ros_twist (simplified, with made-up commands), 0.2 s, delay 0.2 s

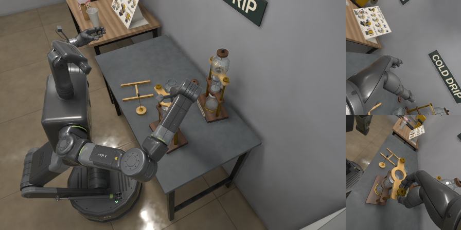R 502 -117 350, 1 -1 -100, -4 100 -1, 21, tips 15 28 124, 24 64 125, 6 63 125, -10 43 56, -22 42 51. L 199 491 368, 95 -30 12, -31 -95 7, 96, tips 15 12 123, 21 -106 124, 4 -106 125, -13 -107 122, -28 -104 102. Base. Camera 336 -750 1138, 14 59 -79, 97 -23 0

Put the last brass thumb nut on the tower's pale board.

right_twist: {linear: {x: 0.003, y: -0.002, z: -0.026}, angular: {x: 0.00, y: 0.02, z: 0.00}}
right_gripper: {position: 0.006}
right_thumb: {thumb_x: 0.000, thumb_y: 0.000, thumb_z: 0.000}
right_index: {index_x: 0.000, index_y: 0.000, index_z: 0.000}
right_middle: {middle_x: 0.000, middle_y: 0.000, middle_z: 0.000}
right_ring: {ring_x: 0.000, ring_y: 0.000, ring_z: 0.000}
right_little: {little_x: 0.000, little_y: 0.000, little_z: 0.000}
left_twist: {linear: {x: 0.000, y: 0.000, z: 0.000}, angular: {x: 0.00, y: 0.00, z: 0.00}}
left_gripper: {position: 0.096}
left_thumb: {thumb_x: 0.000, thumb_y: 0.000, thumb_z: 0.000}
left_index: {index_x: 0.000, index_y: 0.000, index_z: 0.000}
left_middle: {middle_x: 0.000, middle_y: 0.000, middle_z: 0.000}
left_ring: {ring_x: 0.000, ring_y: 0.000, ring_z: 0.000}
left_little: {little_x: 0.000, little_y: 0.000, little_z: 0.000}
cmd_vel: {linear: {x: 0.000, y: 0.000}, angular: {z: 0.00}}
